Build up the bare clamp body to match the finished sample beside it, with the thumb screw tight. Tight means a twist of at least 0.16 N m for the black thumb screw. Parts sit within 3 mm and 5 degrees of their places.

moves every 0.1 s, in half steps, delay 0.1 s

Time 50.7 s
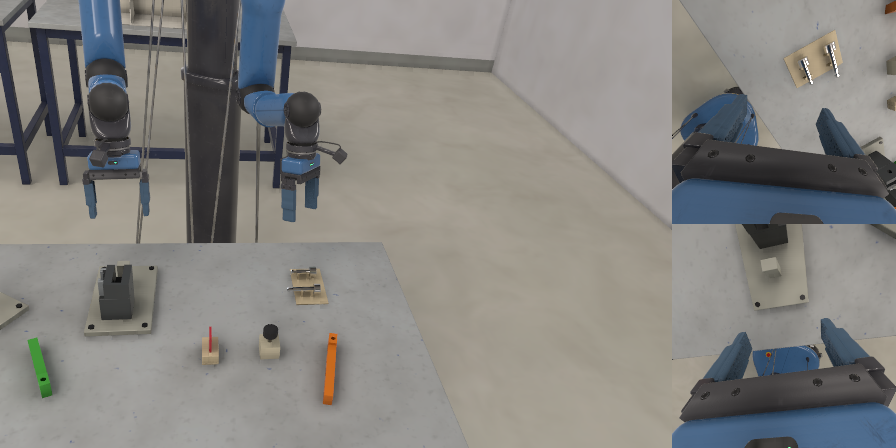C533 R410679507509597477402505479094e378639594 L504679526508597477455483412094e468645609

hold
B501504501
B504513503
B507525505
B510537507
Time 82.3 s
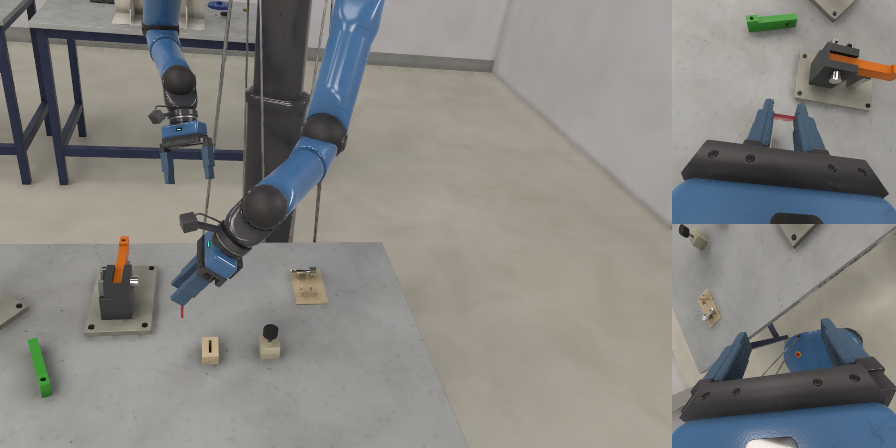C533 R438678547521582447408535519094e397622653 L447675450439578489482500598029e509633532

L412464535
L410470535
L412480533
L418492532
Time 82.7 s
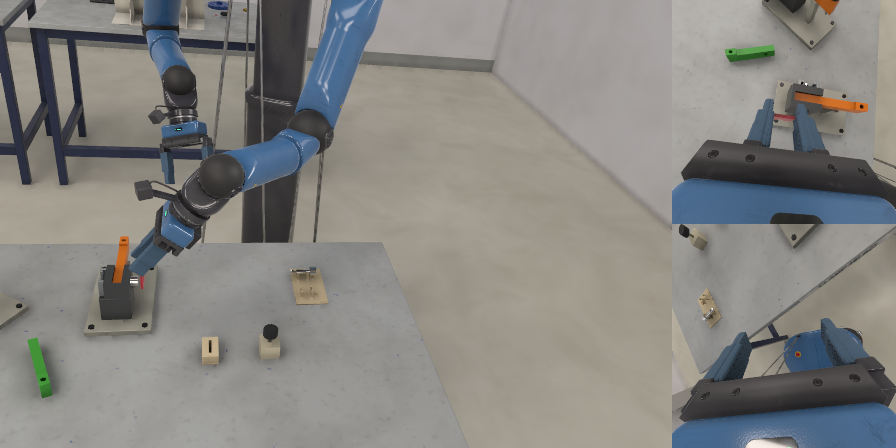C533 R438678547521582446408535519094e397622653 L428668458439578489482500598029e501631534

L433502528500500502500
L449508522
L468510513
L483510507
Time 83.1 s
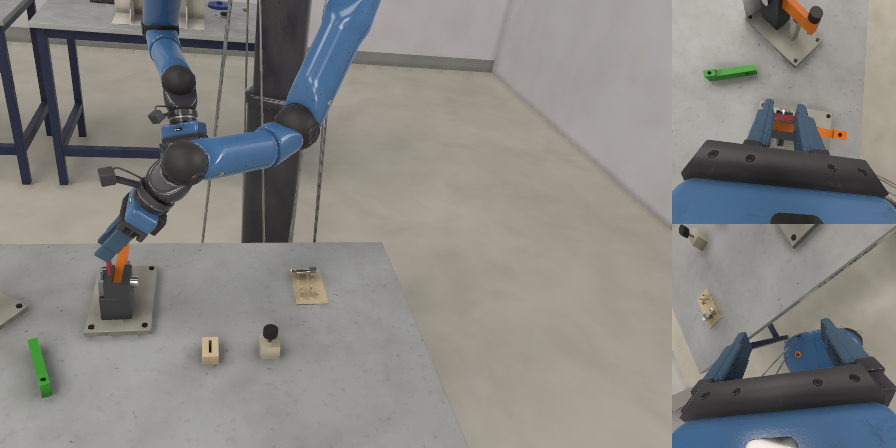C533 R438678547521582446408535519094e397622653 L413670463439578489482500598029e496630535

L492506503
hold
hold
L502500500
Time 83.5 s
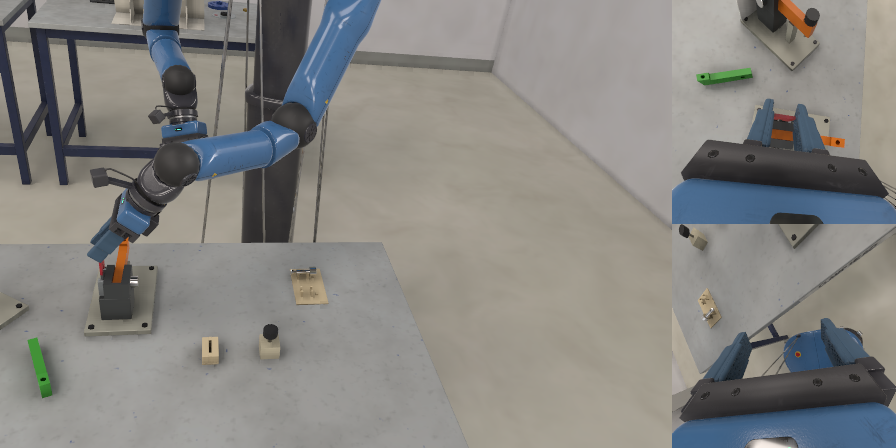C533 R438678547521582446408535519094e397622653 L412671464438578489482500598029e495630535

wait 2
L500502500
L500504500
L500504500
L500504500498500500500
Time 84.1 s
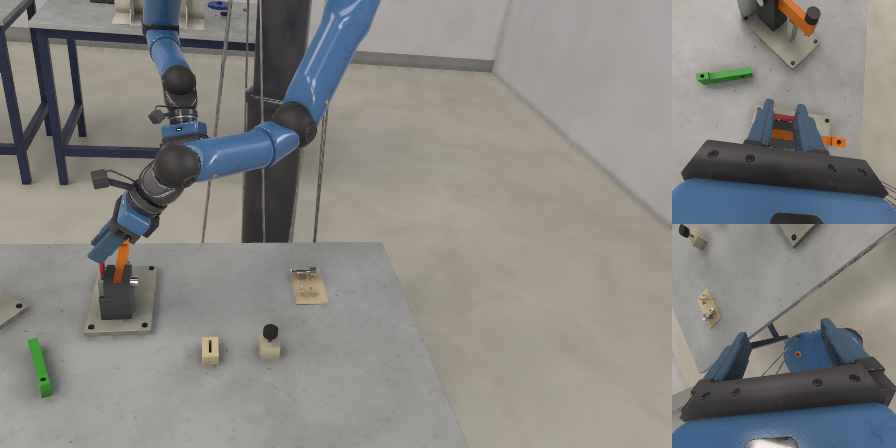C533 R438678547521582446408535519094e397622653 L412671463438578489482500598029e495630535

L500506502
L500510502
L500510500
L500510500
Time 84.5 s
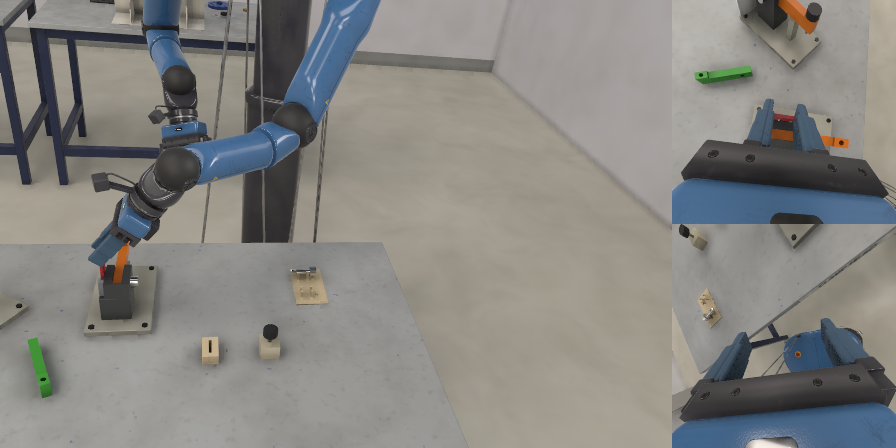C533 R438678547521582446408535518094e397622653 L412674464438578488482500598029e495630535

L500510500
L502510500
L502510500
L500510500
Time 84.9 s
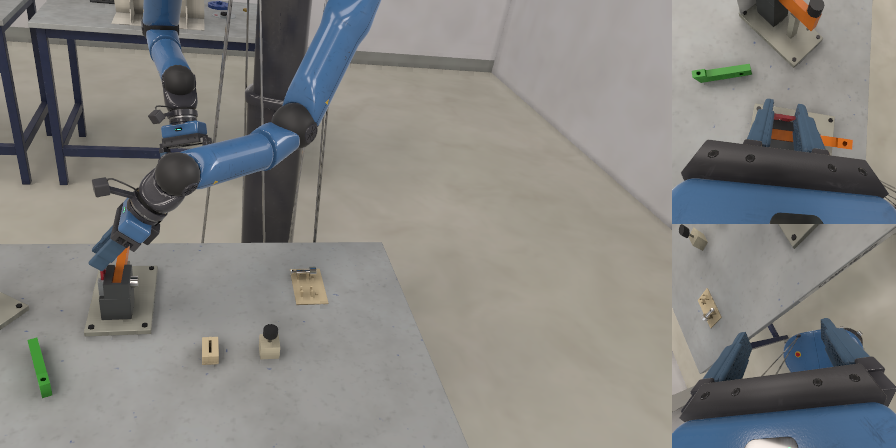C533 R438678547521582446408535519094e397622653 L412676464438578488482500598029e496630535

L500510500
L500510500
L500510500
L500510500
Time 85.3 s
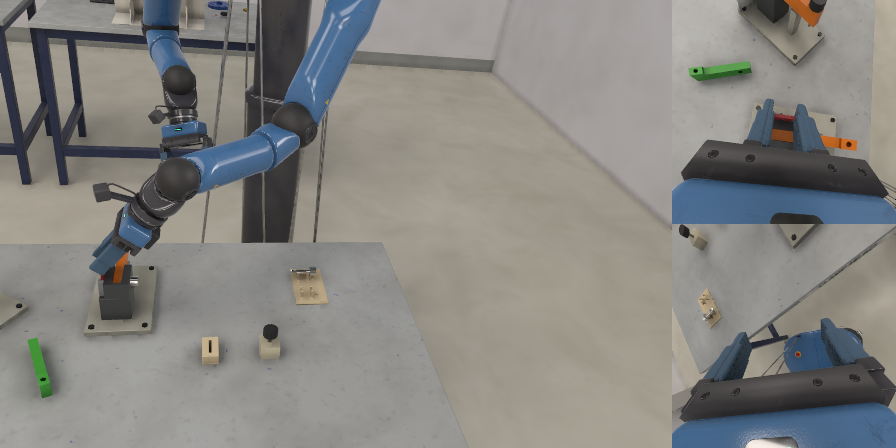C533 R438678547521582446408535519094e397622653 L412678464438578488482500598029e496630535

L500510500
L500512500
L500510500
L502510500
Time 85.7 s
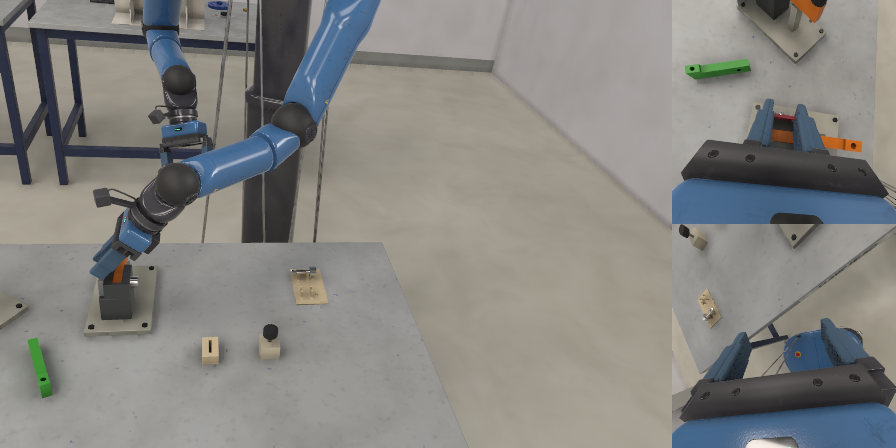C533 R438678547521582446408535519094e397622653 L412681464438578488482500598029e495630535

L502508500
L500504500
L500502500500500498500
hold
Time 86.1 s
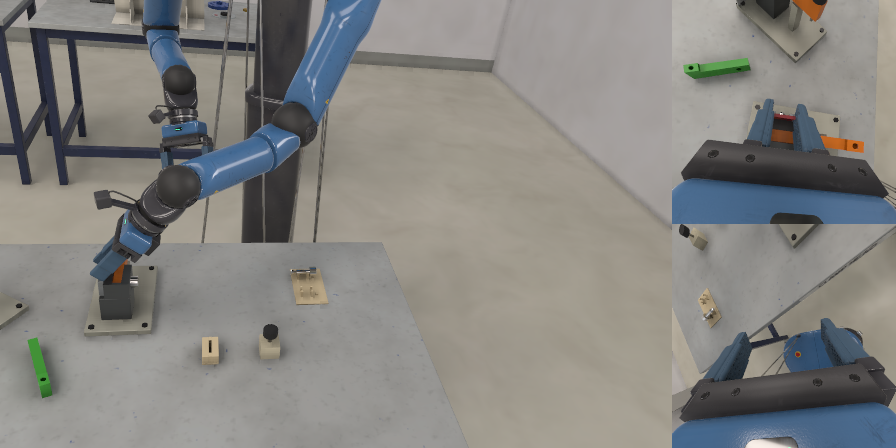C533 R438678547521582446408535518094e397622653 L412681464438578488482500598029e495630535

hold
L500502500500500500516
hold
hold
hold
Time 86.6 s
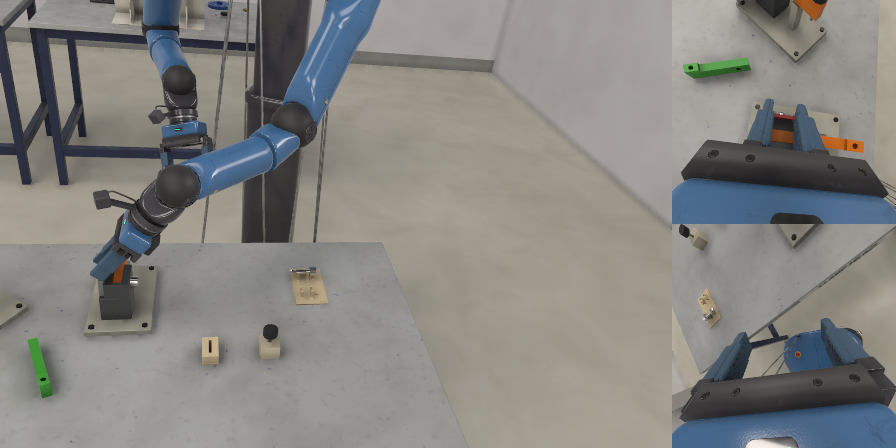C533 R438678547521582446408535518094e397622653 L412681464438578489482500598032e495630535

hold
L500500500
L502496500
L504492501
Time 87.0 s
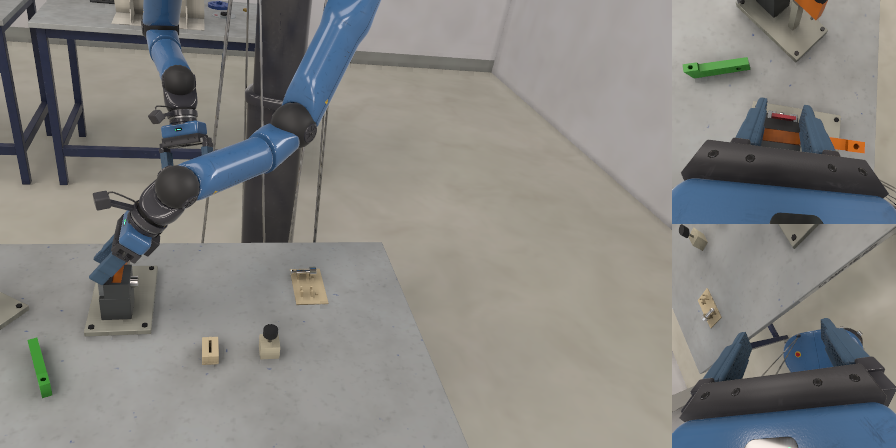C533 R438678547521582446408535519094e397622653 L412682464439578488482500598045e495630535

L508486501
L514478500502498498500
L526472496505494495500
L544470494509492493500
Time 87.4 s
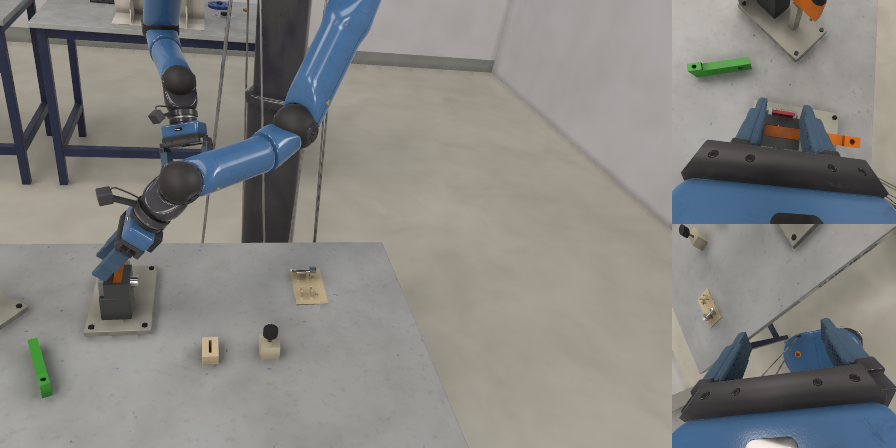C533 R438678547521582446408535518094e397622653 L415678464440579488481500598045e497631536

L563476489512486488500
L579484484516482484500
L590494481517480481500
L598502480519476479500
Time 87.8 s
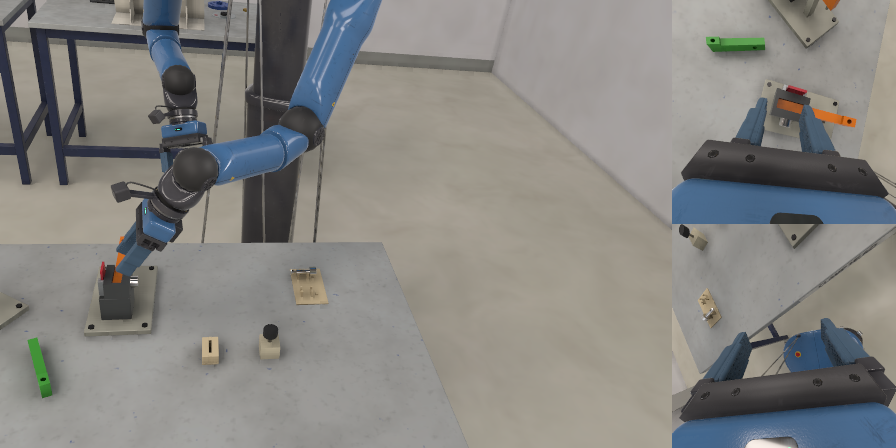C533 R438678547521582446408535518094e397622653 L430673461449585490469492595045e501632534

L602510479517474477500
L604512479517474477500
L604514479515474478500
L602516479515472478500
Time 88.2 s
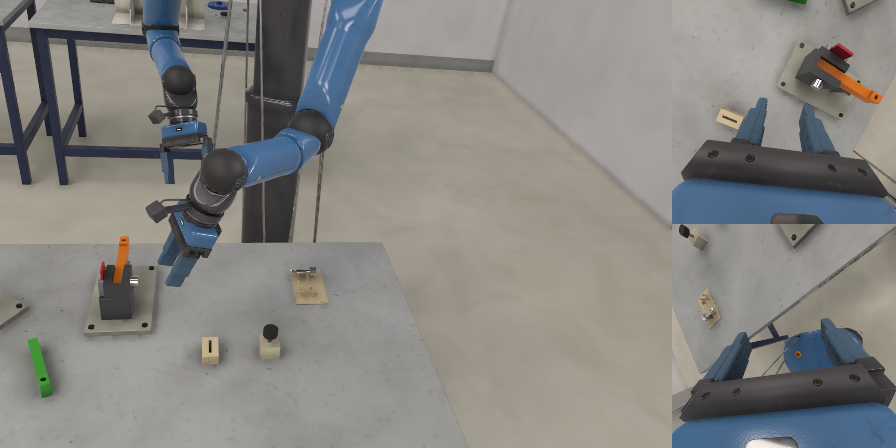C533 R438678547521582446408535518094e397622653 L452675456465593493450487586045e506632532

L602518479513472476500
L604520479511472476500
L600524479511472476500
L596526480509472476500
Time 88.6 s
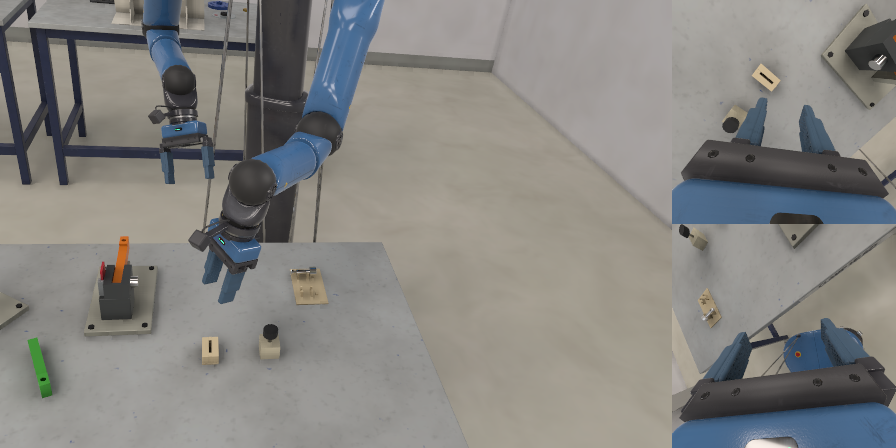C533 R438678547521582446408535518094e397622653 L475680452482598497431490571045e510631529

L585526484507476479500
L569524486504480483500
L549520489502484486500
L532516495503490490500
